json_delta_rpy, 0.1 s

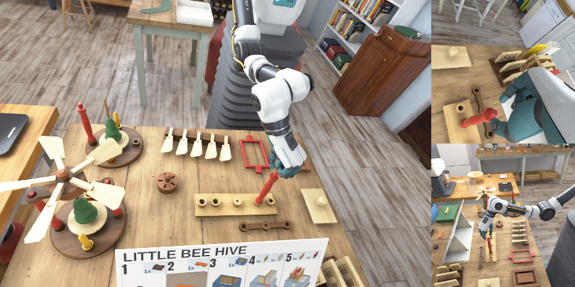R 642 -113 220, 0 0 -100, 74 67 0, 16, tips 15 25 124, 15 68 126, 7 43 74, -10 40 66, -21 39 59. Base. Camera 976 -423 714, -64 21 -74, 13 98 17

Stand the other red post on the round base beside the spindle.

{"arm": {"position": {"x": -0.1, "y": 0.2, "z": -5.2}, "grip": 0.10, "thumb": {"thumb_x": 0.0, "thumb_y": 1.2, "thumb_z": 0.0}, "index": {"index_x": 0.0, "index_y": -1.4, "index_z": 0.0}}}
